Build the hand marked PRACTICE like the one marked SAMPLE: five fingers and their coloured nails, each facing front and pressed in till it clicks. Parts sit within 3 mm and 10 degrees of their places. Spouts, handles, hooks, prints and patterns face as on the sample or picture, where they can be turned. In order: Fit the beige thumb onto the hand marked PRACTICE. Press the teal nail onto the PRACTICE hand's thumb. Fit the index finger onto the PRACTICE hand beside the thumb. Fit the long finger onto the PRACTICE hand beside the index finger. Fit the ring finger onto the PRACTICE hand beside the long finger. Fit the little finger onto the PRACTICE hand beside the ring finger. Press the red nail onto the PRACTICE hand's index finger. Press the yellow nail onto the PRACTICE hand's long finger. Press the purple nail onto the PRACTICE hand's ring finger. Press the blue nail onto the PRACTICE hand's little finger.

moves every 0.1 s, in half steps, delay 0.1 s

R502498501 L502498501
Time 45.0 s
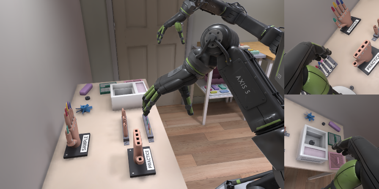C528 R536563498500600500402500522096t515488623i521606624m504606625r487607622l472604602e621539533 L519580366501600500598499478096t515512623i521394624m504394625r487393622l472396602e575577309

Rm500498500
Ri498500500m500481499r500489501l500498501
Ri496500500m500456485r500458494l502476507
Ri495500500m502444462r502436467l506446496
Ri496500500m502457456r503447447l507438468
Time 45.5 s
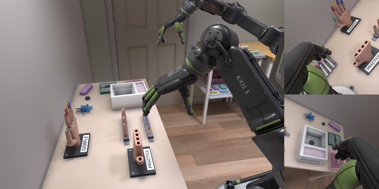C528 R536563498500600500402500522087t515488623i518605624m504575619r487580621l473591608e621539533 L519580366501600500598499478096t515512623i521394624m504394625r487393622l472396602e575577309

Rm502480467r502475452l504460454
Rl502486464
Rm500498493r500500493
Rm500500495r500500498l501500497
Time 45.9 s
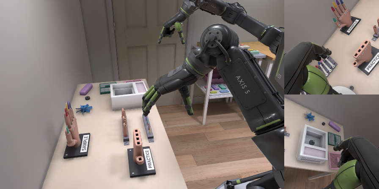C528 R536563498500600500402500522072t515488623i515605624m506543578r490540568l478538564e621539533 L519580366501600500598499478096t515512623i521394624m504394625r487393622l472396602e575577309

Rl501500498 B503501505
Rr500500499l501500498 B511503518
B521506535
Rl500500498 B530509550
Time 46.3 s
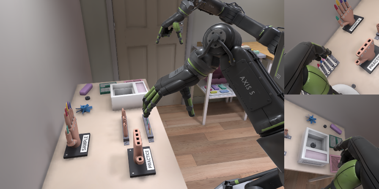C528 R528563492499600500401499516072t515488623i515605624m506544574r490540566l479538562e610539531 L519580358501600500599499484096t515512623i521394624m504394625r487393622l472396602e576577304

B536512560
B539513565
Rl500501499 B539513565
B535512559
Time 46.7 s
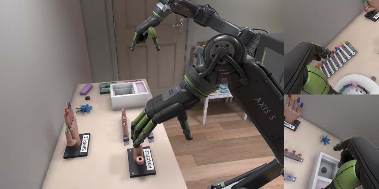C528 R496564463500600500400500497072t515488623i515605624m506544574r490540566l479538560e570539517 L512581330501600500600499503096t515512623i521394624m504394625r487393622l472396602e581577289

B529510549
B520507535
B510503518
hold
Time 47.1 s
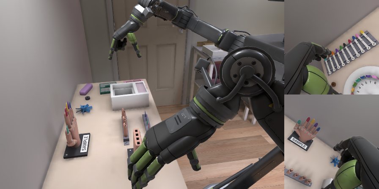C528 R481564442500600500401500486072t515488623i515605624m506544574r490540566l478539560e550539506 L513581313501600501599499514096t515512623i521394624m504394625r487393622l472396602e586577280

hold
hold
hold
hold
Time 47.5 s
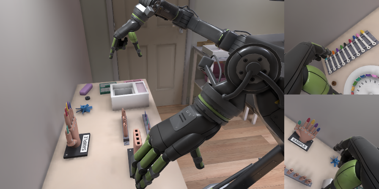C528 R483563444500600500401499486072t515488623i515605624m506544574r490540566l478539560e550539506 L514580314501600500599499514096t515512623i521394624m504394625r487393622l472396602e585577280

L499500498
hold
hold
hold
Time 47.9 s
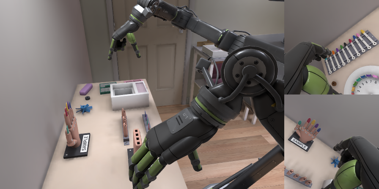C528 R482564443500600500401500486072t515488623i515605624m506544574r490540566l478539560e550539506 L513580314501600501599499514096t515512623i521394624m504394625r487393622l472396602e585577280

hold
R500504500 L500504500
R500518500e498520499 L500518500e499520502
R502534501e498534499 L502532501e500534500
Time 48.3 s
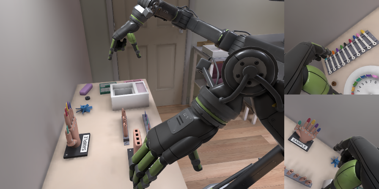C528 R482565443500600500401500486072t515488623i515605624m506544574r490540566l478539560e550540506 L513582314501600501599499514096t515512623i521394624m504394625r487393622l472396602e585579280

R504538501e500540500 L504538501e500540500
R504528501e501534498 L504530501e496536501
R504514501e499522498 L502514501e496522501
R502502501 L502502501
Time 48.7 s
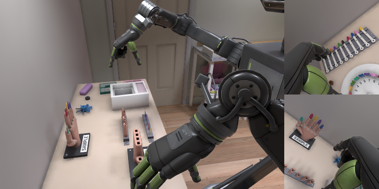C528 R482572444500600500401500486072t515488623i515605624m506544574r490540566l478539560e550548506 L513589314501600501599499514096t515512623i521394624m504394625r487393622l472396602e585586280

hold
hold
hold
R499522510499502502500t500502501i500496501
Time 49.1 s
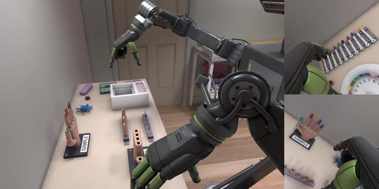C528 R482572443500600500401500486072t515488623i515605624m506544574r490540566l478539560e550547506 L513589314501600501599499514096t515512623i521394624m504394625r487393622l472396602e585586280

R495548519499504502500t500512501i500483501
R491572527499506504500 L501498502
R490588530498508506500t500513501i500487500
R489596534498508508500i500487500
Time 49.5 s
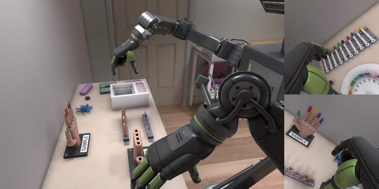C528 R480584448497600499401497490053t515498626i515589625m506544574r490540566l478539560e551552510 L513589314501600501599499514096t515512623i521394624m504394625r487393622l472396602e585586280

R489594534498510508500t500505499i500486501
R491594533498510508500t500509499i500487500
R490594530498510508500t500510500i500493500e515534521
R490594528498508508500t500510500i500494500
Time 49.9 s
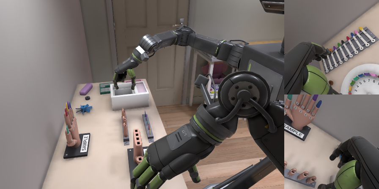C528 R477608456491600498400491498034t515510624i516574625m506543574r490540566l478539560e555564516 L513589314501600501599499514096t515512623i521394624m504394625r487393622l472396602e585586280

R491592525498508506500t500511500
R496580515498506506500t500510500
R500560508499504504500t500502499i500495499
R501532502t501514497i502484495m500500498r500501498l501500498
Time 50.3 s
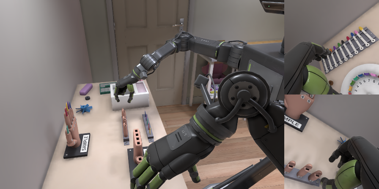C528 R475626459488599498401488503022t515520624i516570626m506543574r490540566l478539560e555571518 L513589314501600501599499514096t515512623i521394624m504394625r487393622l472396602e585586280

R502508501t500503499i500497499m501500500r500500499l501500500
Rt501513498i501490498m500500498r500500498l500500498
Rt499497502i498510503m500500502r500500501l500500501
hold
